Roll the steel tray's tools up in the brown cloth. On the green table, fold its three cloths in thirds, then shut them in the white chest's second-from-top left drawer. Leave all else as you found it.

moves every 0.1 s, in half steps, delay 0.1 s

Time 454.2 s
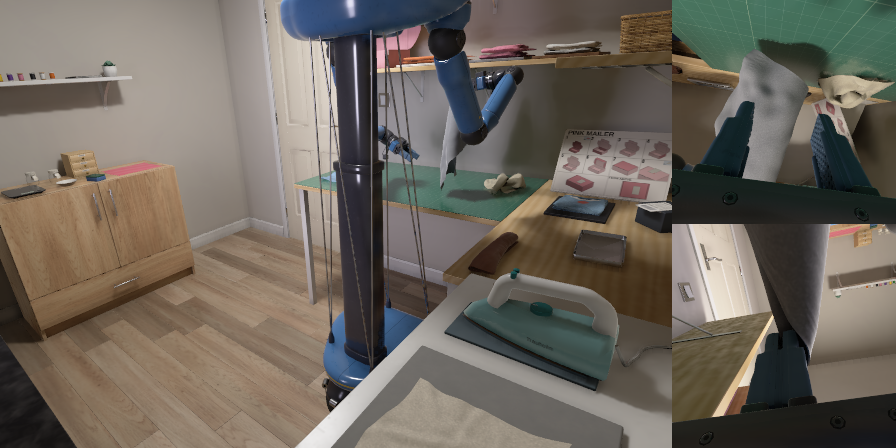C521 R633524705425517564435500424002e626559625 L595606741566550444565500576051e524562702

hold
hold
hold
R498498501
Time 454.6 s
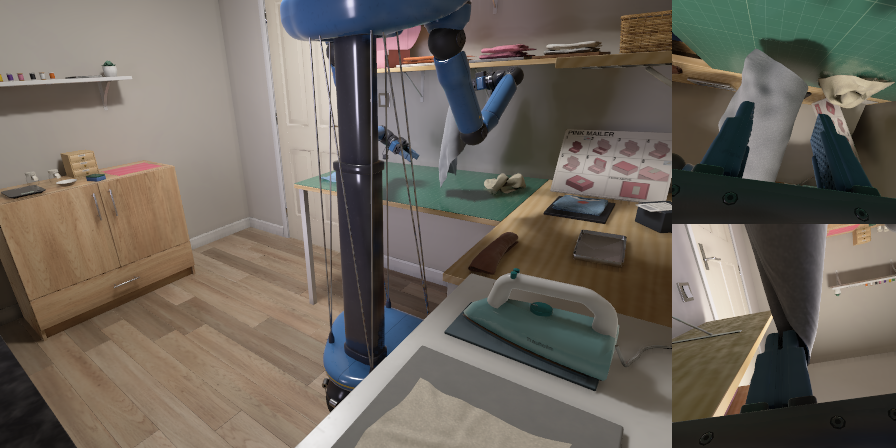C521 R633524705425517564435500424002e626559625 L594606741566550444565500576051e524562702

hold
hold
R499500498
hold
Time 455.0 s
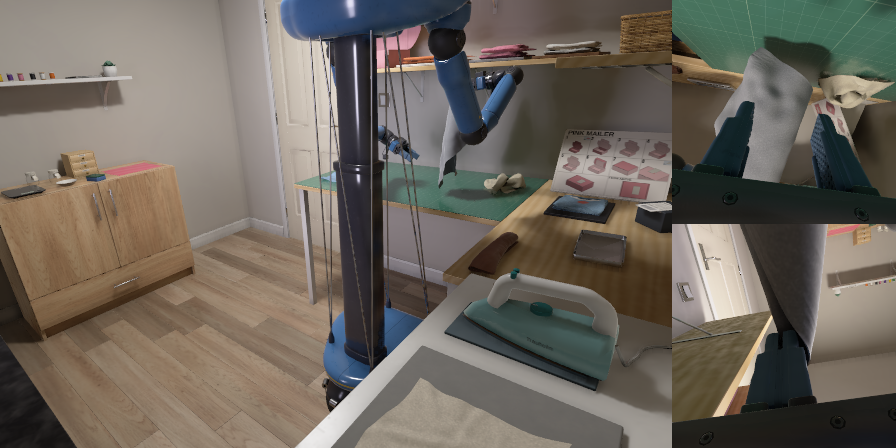C521 R633524705425517564435500424002e626559625 L594606741566550444565500576051e524562702

hold
hold
hold
hold
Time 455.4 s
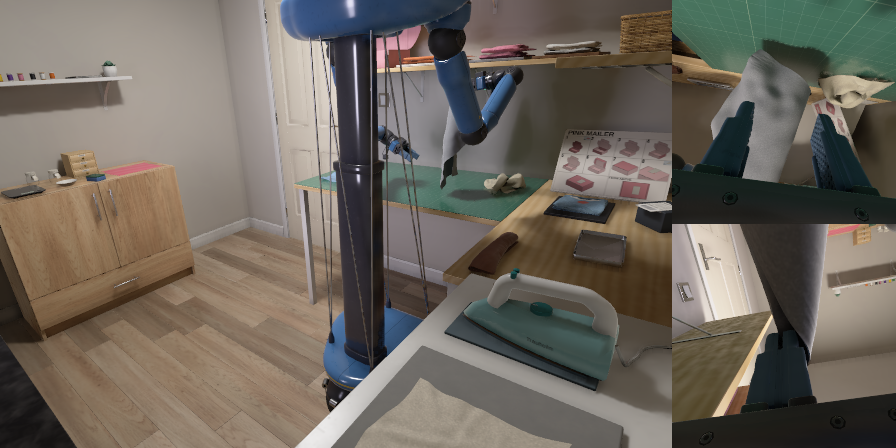C521 R633524705425517564435500424002e626559625 L594606741566550444565500576051e524562702

hold
hold
hold
hold
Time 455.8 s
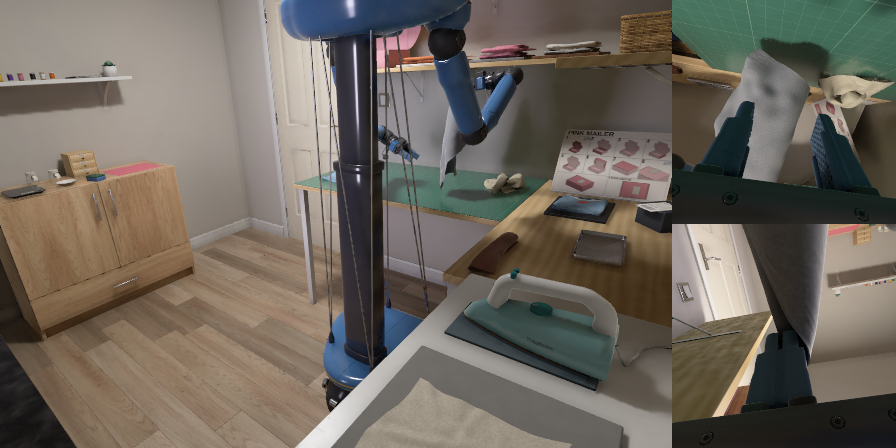C521 R633524705425517564435500424002e626559625 L594606741566550444565500576051e524562702

hold
hold
hold
hold
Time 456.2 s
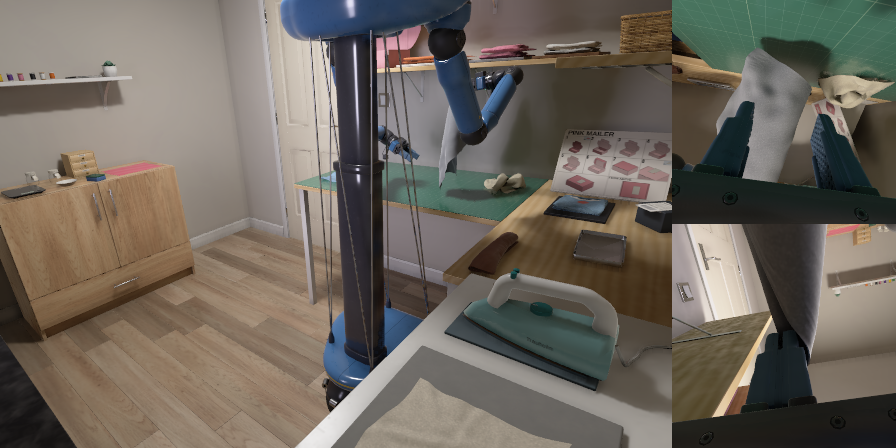C521 R633524705425517564435500424002e626559625 L594606741566550444565500576051e524562702

hold
R495510515 L485506513508500509500
R490520532501500502500 L468510527516500518500
R487524540 L460510534518500521500
